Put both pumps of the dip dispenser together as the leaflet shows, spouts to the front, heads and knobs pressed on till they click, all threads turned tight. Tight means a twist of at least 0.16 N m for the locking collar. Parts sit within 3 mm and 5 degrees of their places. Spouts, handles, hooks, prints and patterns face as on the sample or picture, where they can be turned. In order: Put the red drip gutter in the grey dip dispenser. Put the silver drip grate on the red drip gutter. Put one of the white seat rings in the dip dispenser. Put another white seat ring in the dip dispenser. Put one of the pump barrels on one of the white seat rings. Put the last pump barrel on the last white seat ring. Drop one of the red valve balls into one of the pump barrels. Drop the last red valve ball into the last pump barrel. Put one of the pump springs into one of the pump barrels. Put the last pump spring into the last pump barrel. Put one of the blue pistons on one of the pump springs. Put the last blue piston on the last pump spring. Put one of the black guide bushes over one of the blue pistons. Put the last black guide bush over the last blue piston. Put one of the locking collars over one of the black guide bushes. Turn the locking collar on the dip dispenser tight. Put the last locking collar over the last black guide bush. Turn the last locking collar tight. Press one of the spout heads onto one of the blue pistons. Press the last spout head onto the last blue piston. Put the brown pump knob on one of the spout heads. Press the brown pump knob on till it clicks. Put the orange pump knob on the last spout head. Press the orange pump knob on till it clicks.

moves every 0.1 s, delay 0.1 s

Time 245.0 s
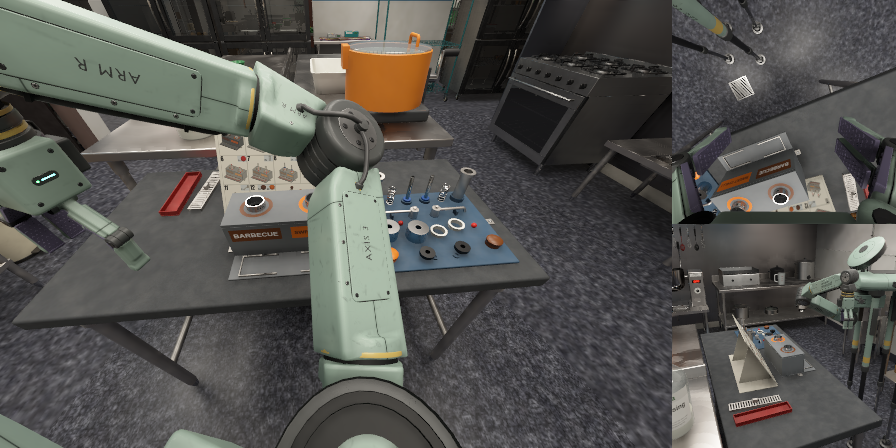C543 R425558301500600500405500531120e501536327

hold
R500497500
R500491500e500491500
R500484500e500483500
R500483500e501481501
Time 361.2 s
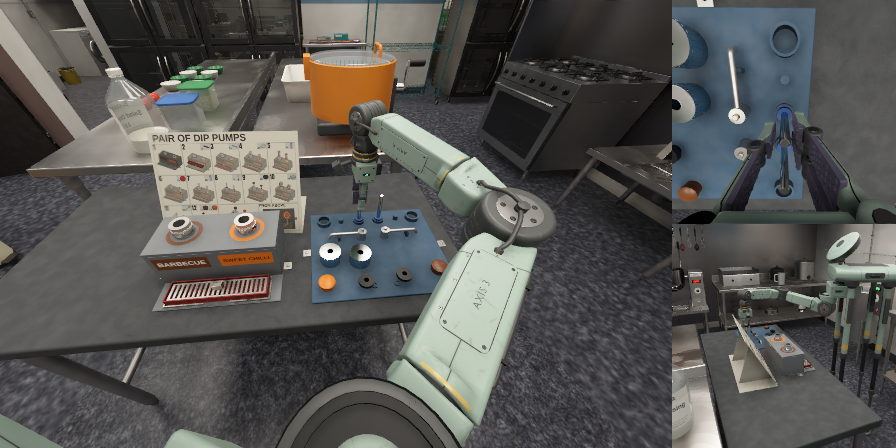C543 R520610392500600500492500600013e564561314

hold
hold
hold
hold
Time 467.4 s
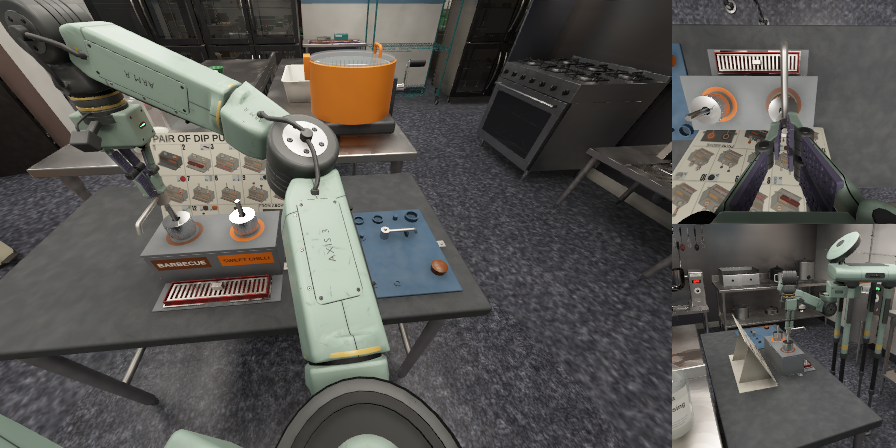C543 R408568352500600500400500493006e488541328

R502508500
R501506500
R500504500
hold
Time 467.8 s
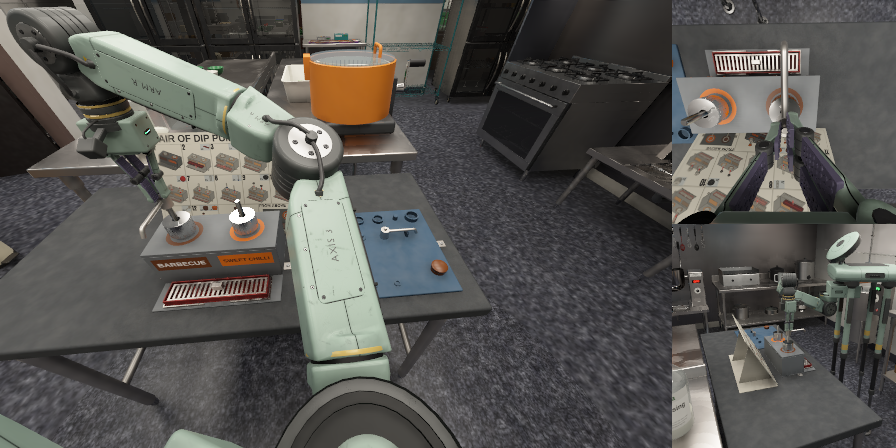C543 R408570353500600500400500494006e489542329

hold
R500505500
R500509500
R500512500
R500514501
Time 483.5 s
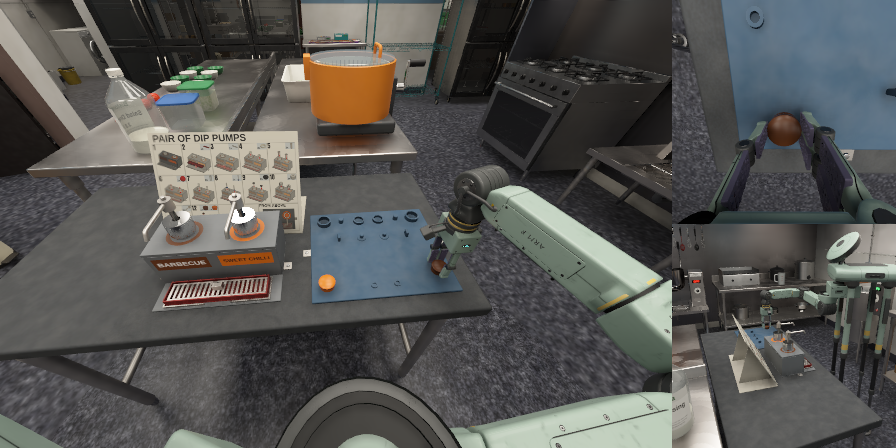C543 R569624343500600500492500600039e594569257

R499491500
R495481500
R482470501
R467462502
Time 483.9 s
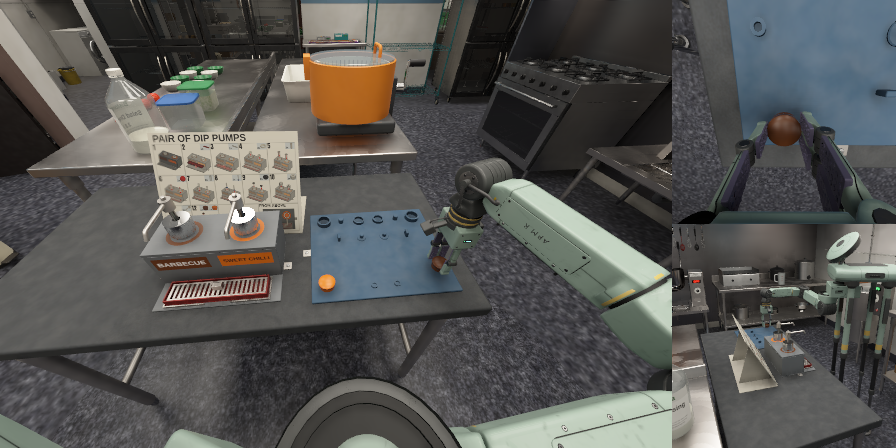C543 R566616344500600500492500600039e594565258

R456460503
R450462503
R446465502
R444468502
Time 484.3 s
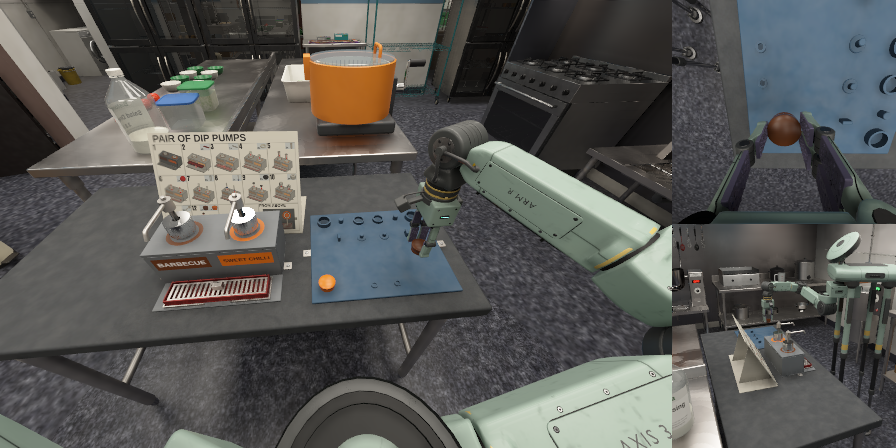C543 R543599345501600500492500600039e590555268

R444471503
R442471503
R442473503
R442473503
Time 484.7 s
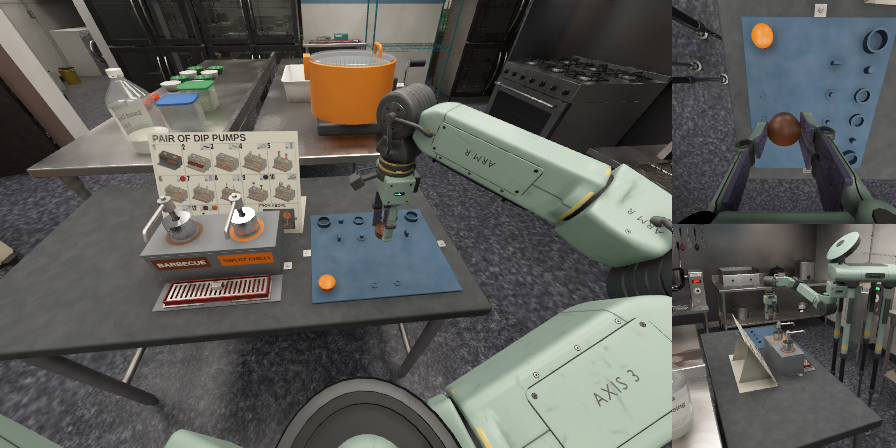C543 R519587346501600500492500600039e582544281

R441474503
R442475503
R440476503e467491539
R441477503e464494539
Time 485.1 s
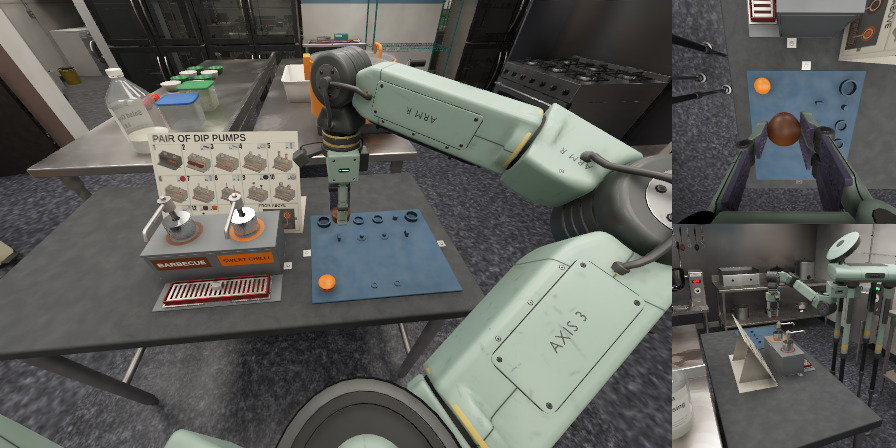C543 R494576348500600500492501600039e568536297

R442479503e460493536
R441478503e456495536
R440479502e453493532
R439480503e449490527
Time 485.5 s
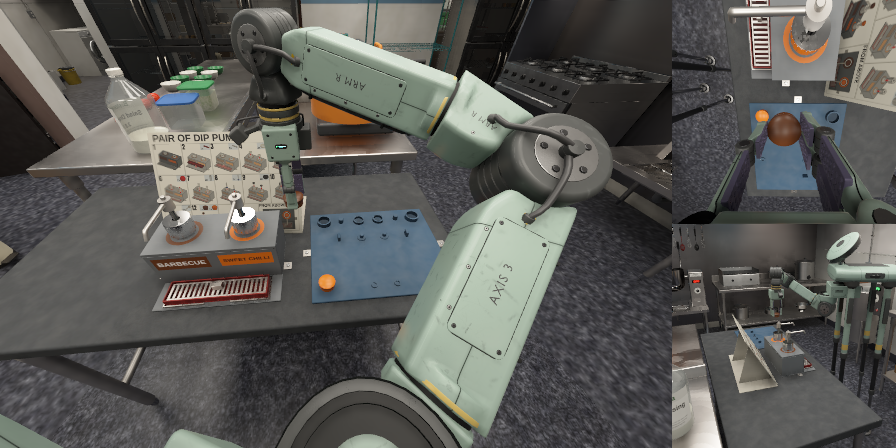C543 R472568349501600499492501600039e549533312

R439480503e446496527
R440481503501500501500e444498523
R439483503
R439484503
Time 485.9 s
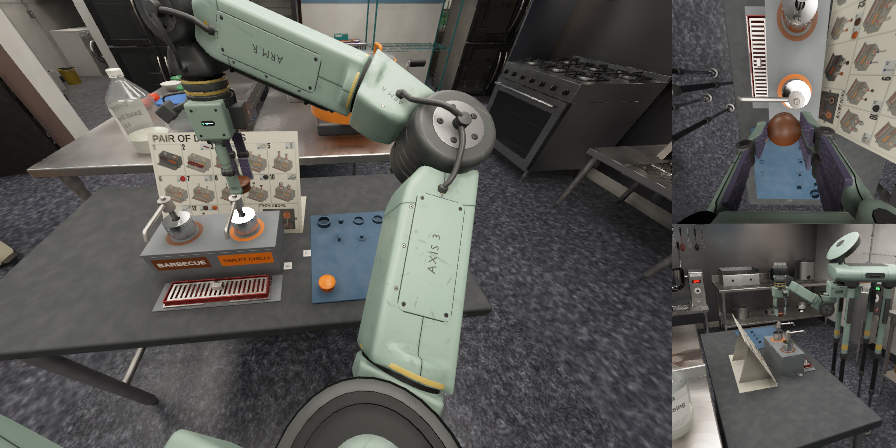C543 R446560350500600499492501600039e525530321

R439484503
R439486503
R441490503
R445495503
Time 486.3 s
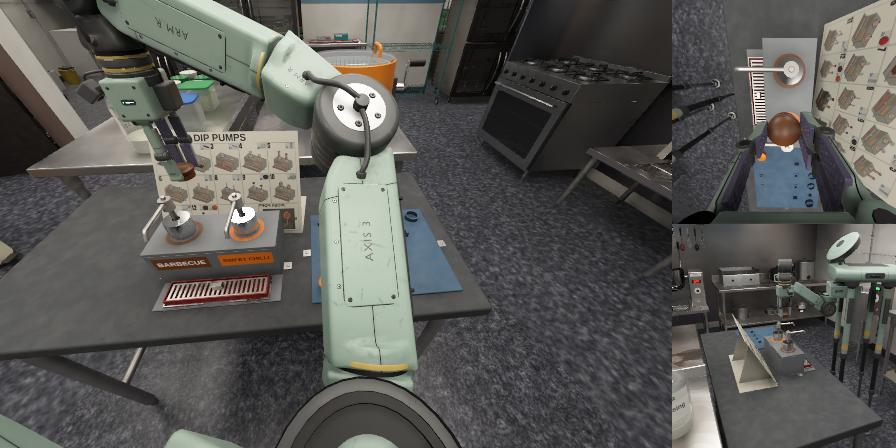C543 R418554352500600499492501600039e498528322

R458503503
R474510503
R489512503
R498511502
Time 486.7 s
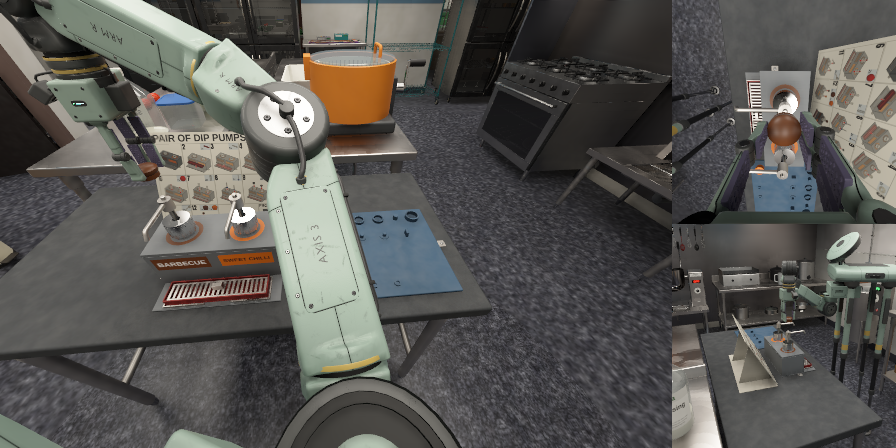C543 R408557353500600500492500600039e485530321

hold
R501502500
hold
hold
hold
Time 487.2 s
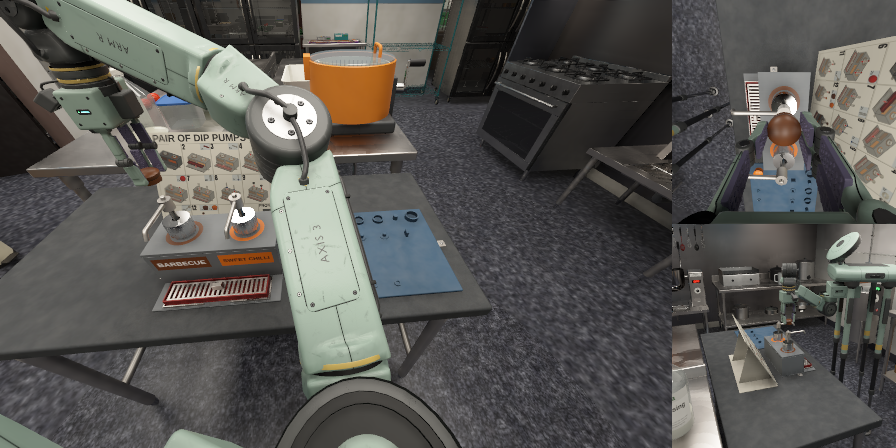C543 R408558353500600500492500600039e486531322

hold
R500507500
R500515500
R500521500
R500521500
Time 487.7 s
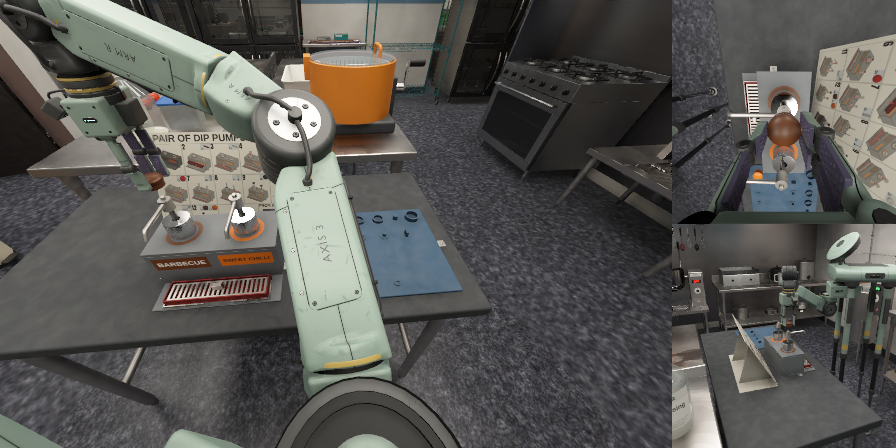C543 R408564353500600500492500600039e488533324

R500516500
R500511500
R500507500
R500506500
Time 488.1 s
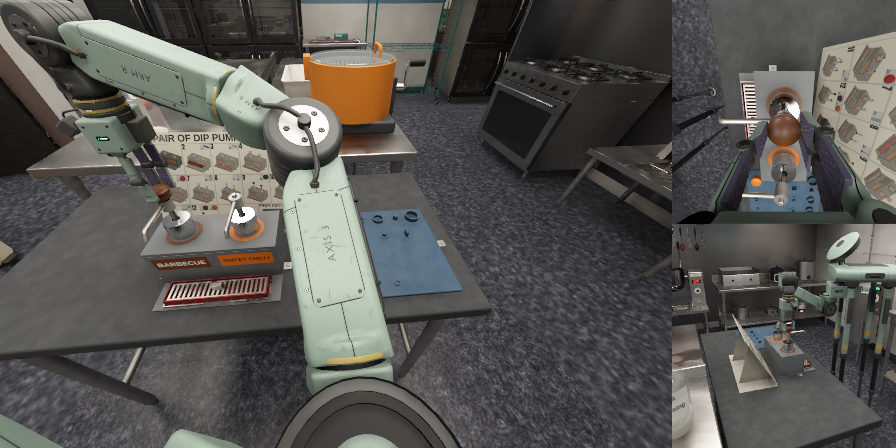C543 R408569353500600500492500600039e490535325

hold
hold
hold
R500501500500500500510
hold
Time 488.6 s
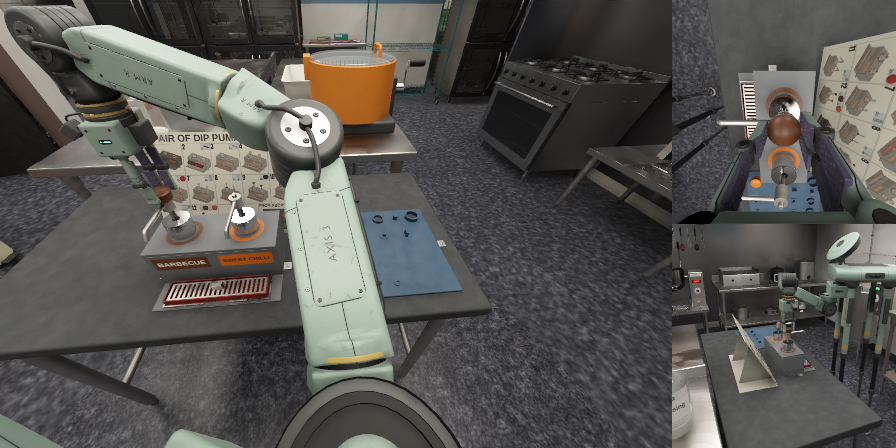C543 R408570353500600500492500600039e490535325

hold
hold
R500498500
R500493500
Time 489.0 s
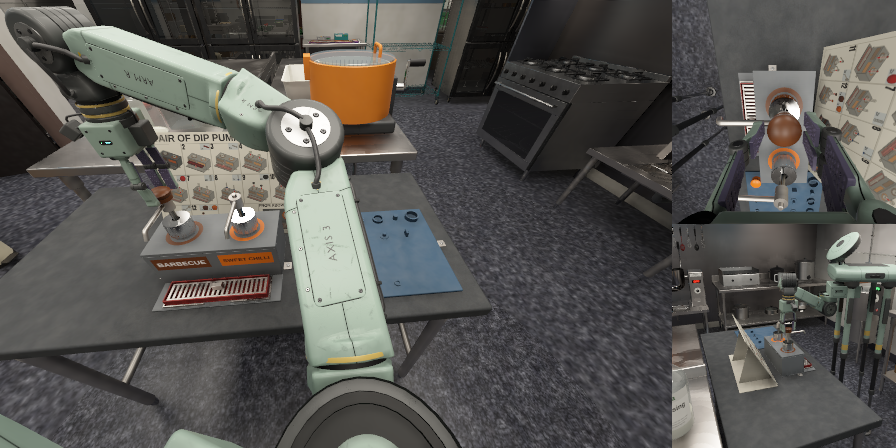C543 R408570353500600500492500600049e490535325

R500489500
R500489499
R500492499
R500495500
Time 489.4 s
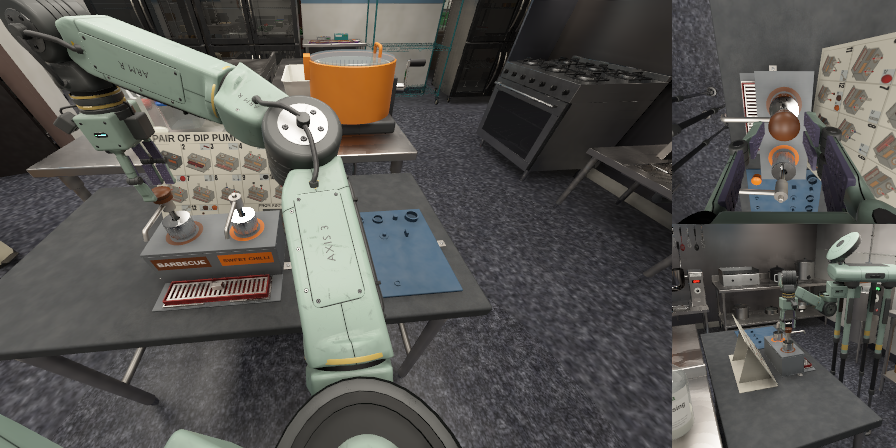C543 R408566352500600500492500600049e489533324

hold
hold
R500501500500500500460
R500501500500500500460
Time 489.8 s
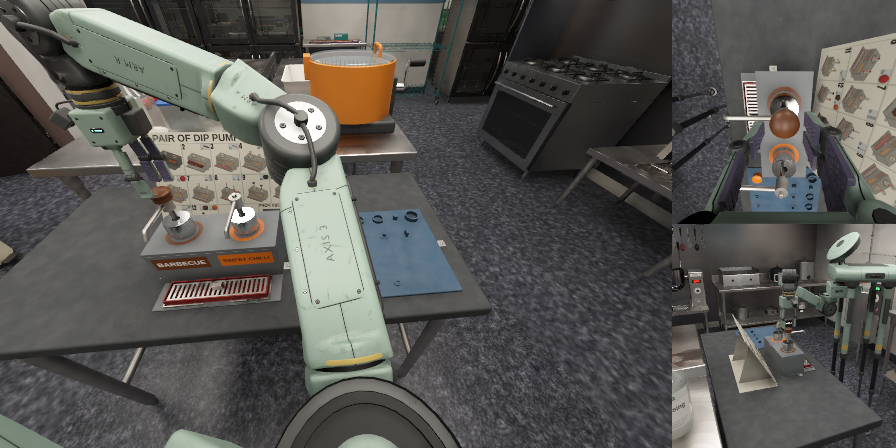C543 R408565352500600500492500600048e489533324

R500500500500500500460
R500500500500500500460
R500500500500500500461
hold
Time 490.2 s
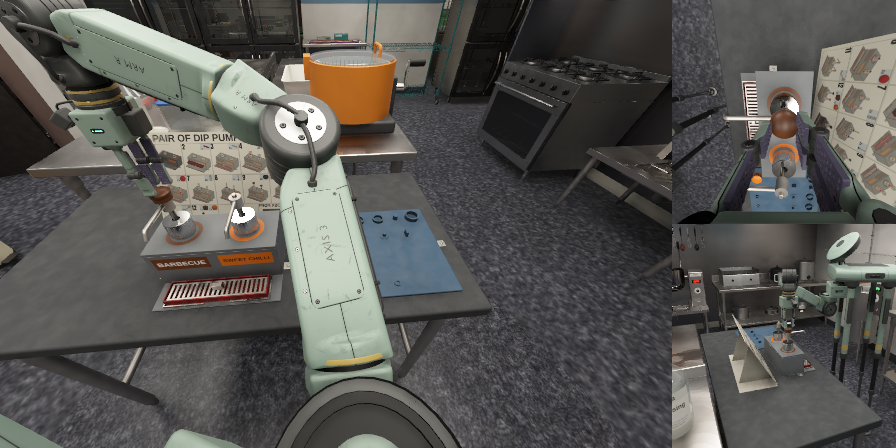C543 R408565352500600500492500600018e489533324

hold
hold
hold
hold
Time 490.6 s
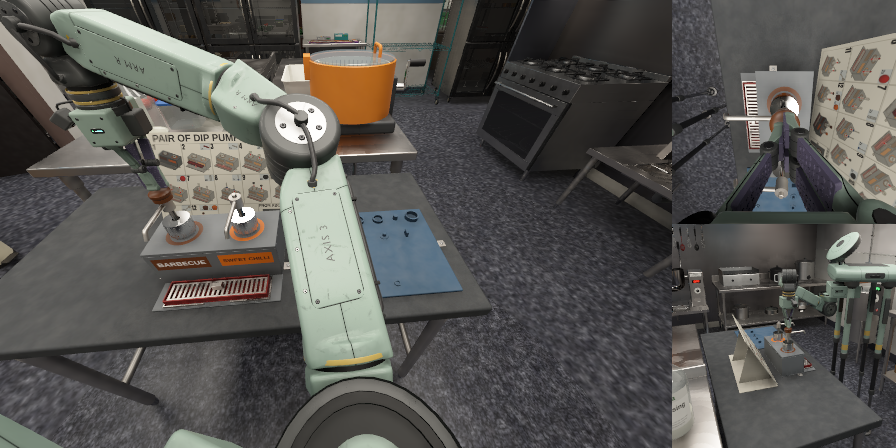C543 R408565352500600500492500600000e489533324

R500502500
R500505500
R500509500
R500512500
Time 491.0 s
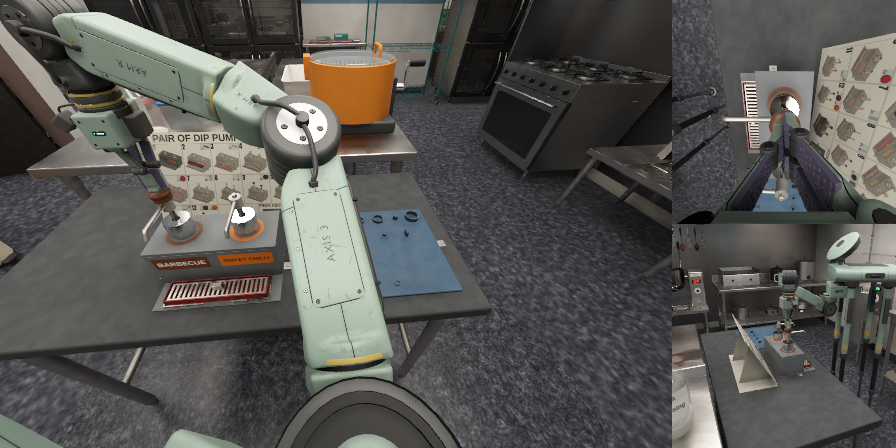C543 R408567352500600500492500600000e489534325

R500515500
R499519501
R499521502
R499521502
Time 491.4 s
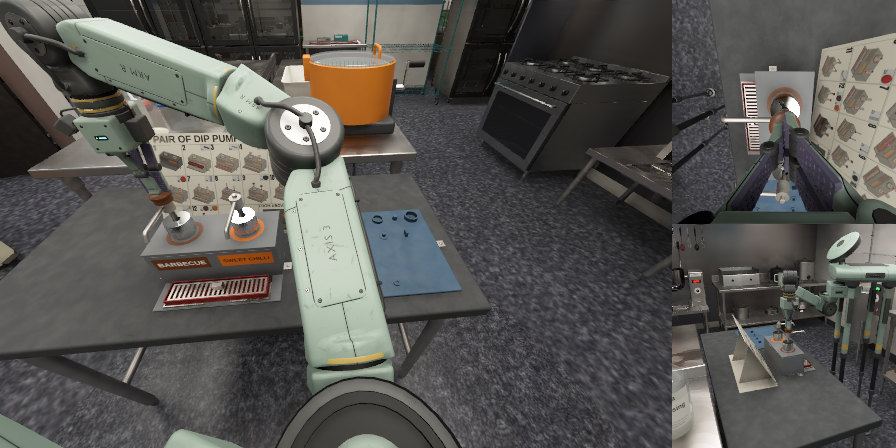C543 R408567353499600501492499600000e490534326

hold
hold
R500512503
R501501503
R506484501
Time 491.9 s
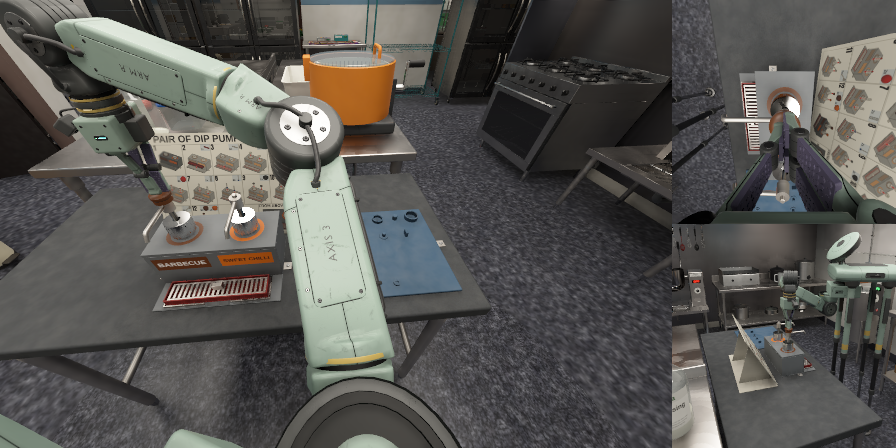C543 R408567352500600501492499600000e489534325

R516468497500500500540
R535467491500500500540
R552481488500500500540
R562496488500500500540
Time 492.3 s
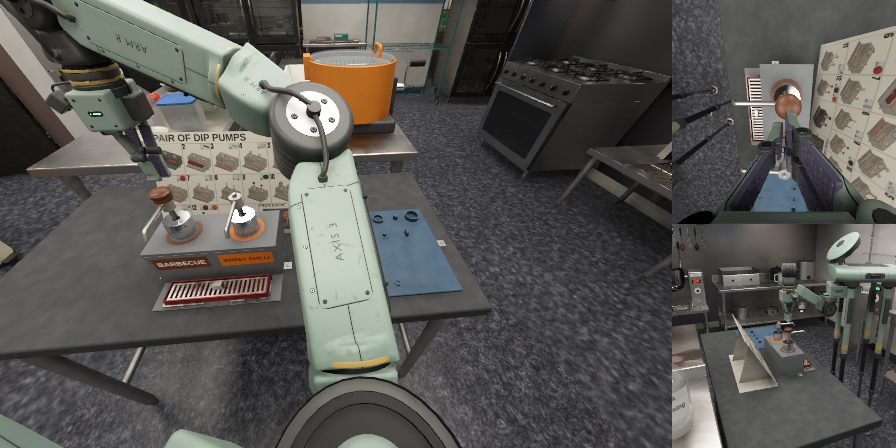C543 R418557350500600500492500600010e502528323

R563506486499500499540
R562514485499500499534
R563519486
R560523487
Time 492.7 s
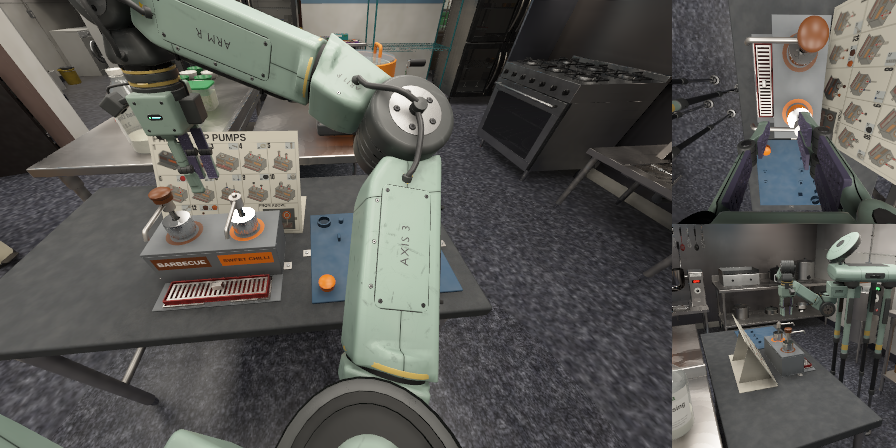C543 R448561343499600501492499600050e530530320

R558527487
R557531487
R556535487
R552539488
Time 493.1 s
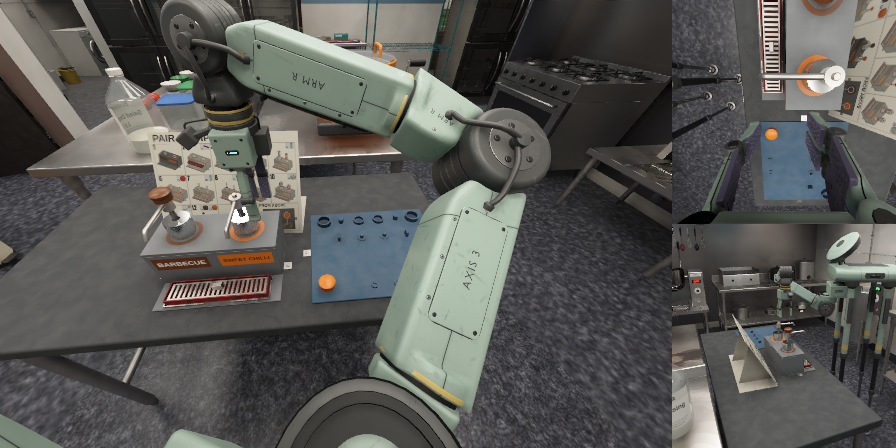C543 R471573338499600501492499600057e554539312

R548543490
R543549491e542528474
R537553492e536517469
R527555493e527518476
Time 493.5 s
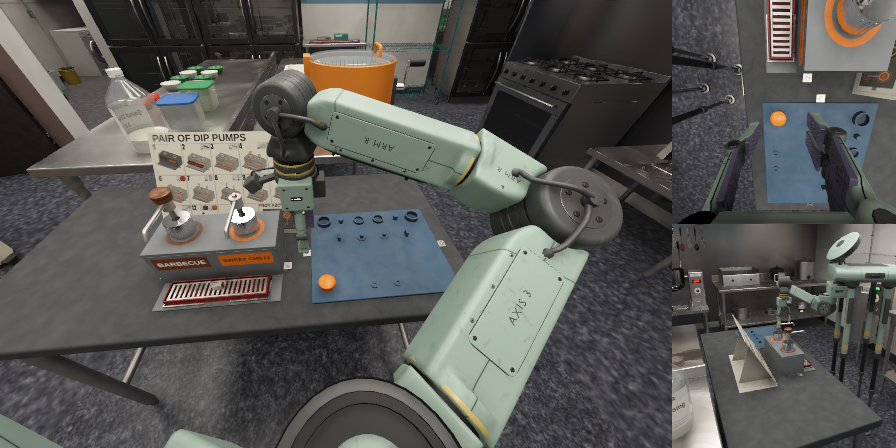C543 R488591334500600500492499600057e572550301

R519555495e519524486
R509546498
R503536499
R500523500
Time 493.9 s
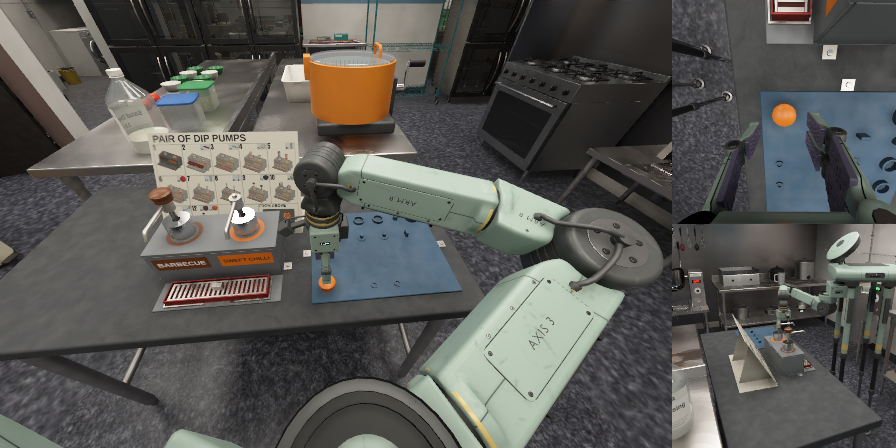C543 R495612332500600500492500600057e578559297

R500514500
R500506500
hold
hold
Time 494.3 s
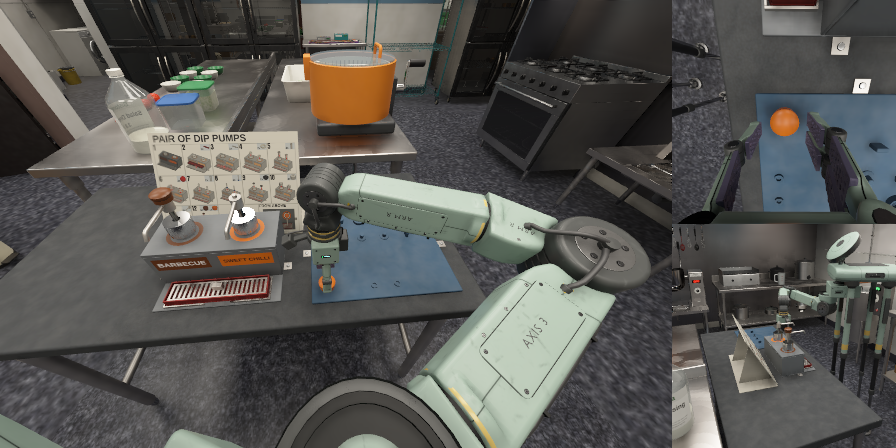C543 R495618332500600500492500600057e578561297

R501504501
R501509501
R501513500
R500514500
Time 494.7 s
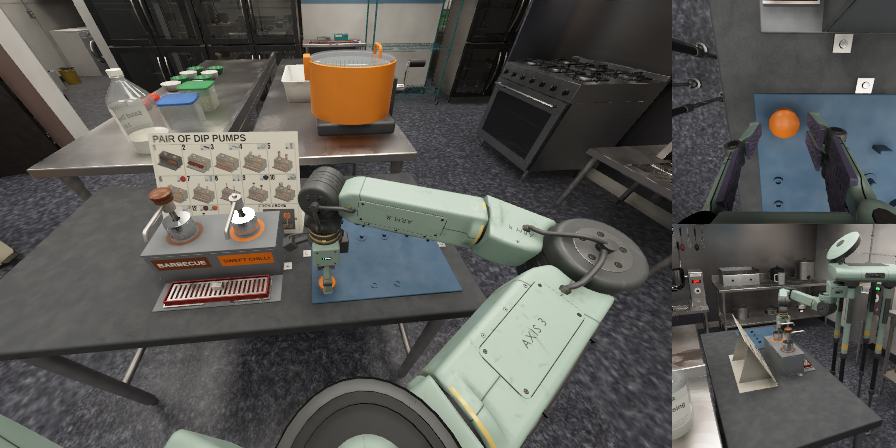C543 R495621332500600500492500600057e578563297

R500511500
R500507500500500500475
R500503500
hold
